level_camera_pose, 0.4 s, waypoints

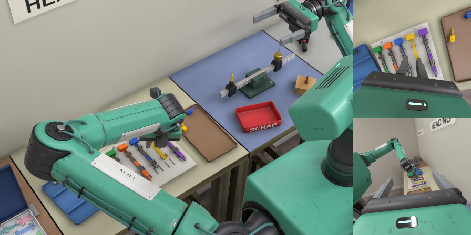R 255 930 1196, -86 7 -50, -50 4 87, 110. L -63 1191 1009, -20 94 28, 98 17 13, 23. Camera 2043, 0 73 68, 100 0 0
R564732549414507450450504587110 L484798502480594528598517513023

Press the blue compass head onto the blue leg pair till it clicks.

R564733549414507450450504587110 L490797511485596521576525440023
